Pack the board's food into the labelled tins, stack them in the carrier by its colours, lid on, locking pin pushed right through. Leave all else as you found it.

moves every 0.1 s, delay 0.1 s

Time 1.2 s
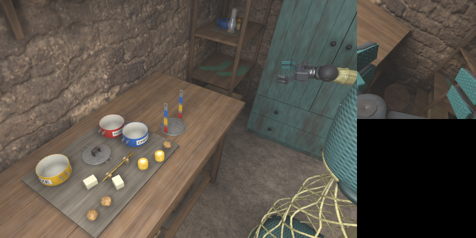C539 R645653552416525548541473587112e809642491

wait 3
R500499501
R500499502499500499500
R499499502
R499499503499500499500
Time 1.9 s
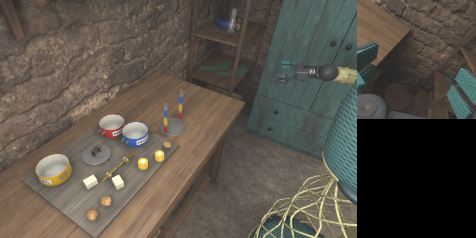C539 R645653553416527548541473587112e809640492

R499498504498500498500
R499498504498500498500e500485513
R499498505498500498500e500485513
R499497505498501498500e499484514
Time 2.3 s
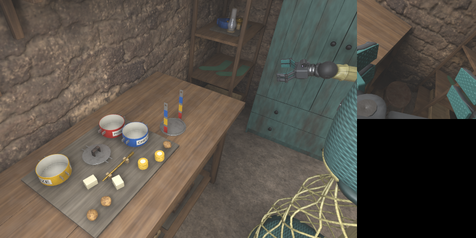C539 R645652555417530547540474588112e809634497

R498496506497501498500e499482517
R497496506497500497500
R496496506497500497500
R496495507497501497500e496479519
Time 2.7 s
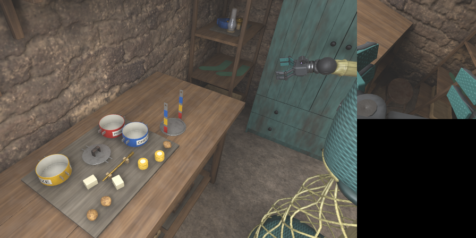C539 R644651558418535546540477589112e809626505

R495495507497501497500e495475521
R494495506496501496500e493473523
R492494506496501496500e492474524
R491493506496501497500e490474524
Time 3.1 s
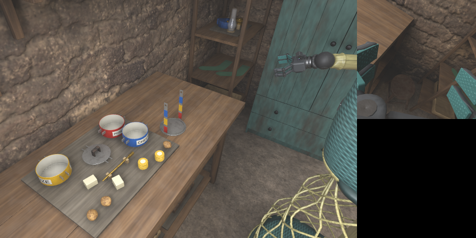C539 R642649561421542545540480589112e805615514

R490493505496501496500e489471525
R489493505496501496500e488470525
R487493504496501496500e485469526
R486492503496501496500e484470525
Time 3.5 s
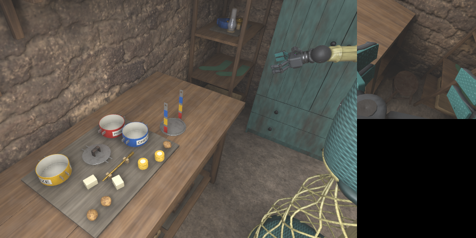C539 R637646563424548544541483590112e800603525

R485492501496501496500e481469525
R483492500496501496500
R481492498496501496500
R480492498496501496500
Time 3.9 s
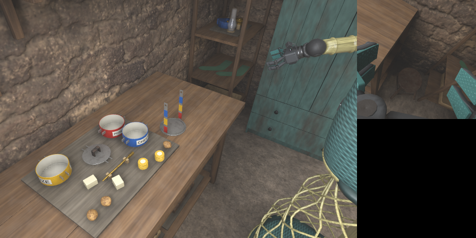C539 R630642563428555542541486590112e790590536

R479493496495501496500
R478493494495501496500e470472523
R477493492496501495500e468475522
R476495490496501495500
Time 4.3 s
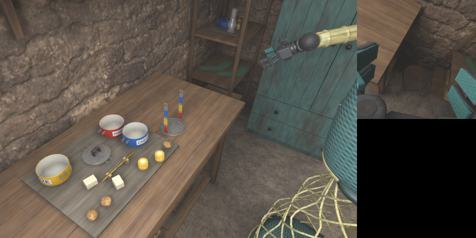C539 R621640561432563539542490590112e777577546

R475494489496501496500
R475495487496501496500
R475496485496501496500e463478517
R474496484496501496500e462481516
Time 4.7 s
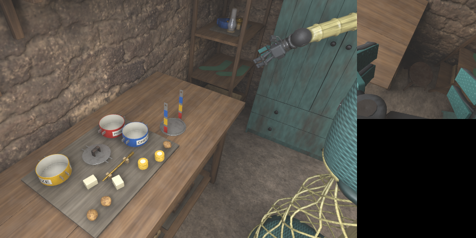C539 R610638555437569536543492590112e761566553

R474497483496501496500e461482514
R475499481496501496500
R476499479496501496500
R476498477497501497500e462485510
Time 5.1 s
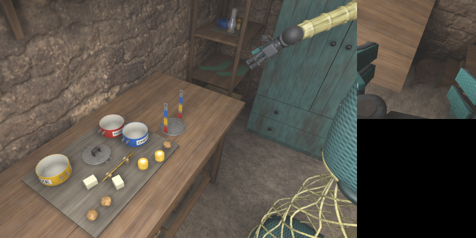C539 R599637547442575533544495589112e744558559

R477499477497501497500e461487508
R478501477496500496500e463489507
R479501476496500496500
R480501476497501497500
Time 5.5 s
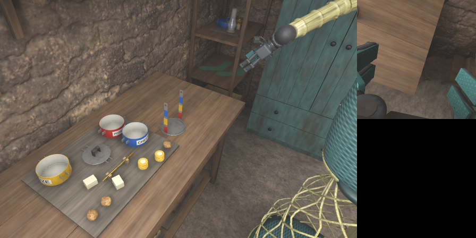C539 R590637537447579530545497589112e727553562

R481501475498501497500e465492504
R483502475497500497500
R484502476497500497500
R486502477497500497500
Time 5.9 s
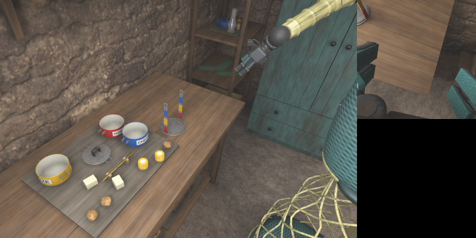C539 R582638527450583527546499589112e712549562

R487503478498500497500e472497500
R488502479498500497500e474499500
R489502480498500498500e476498499
R490502482498500498500e478497499
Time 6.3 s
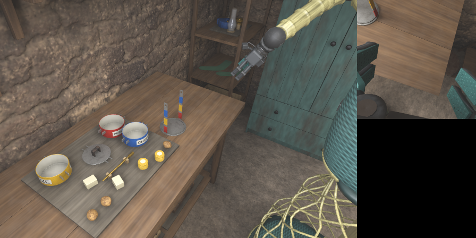C539 R577639517454585525546499589112e700547562

R492502483498501498500e480499499
R493501485
R495502487499500499500
R495501489499500499500
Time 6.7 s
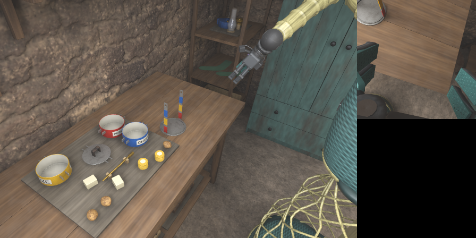C539 R574640511456587523547500588112e692547561

R496500491499500499500
R497500493
R498500495500500499500
hold
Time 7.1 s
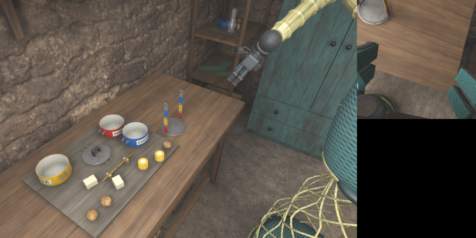C539 R573640508458588523547500588112e689546561

hold
hold
B501500502
B504500510
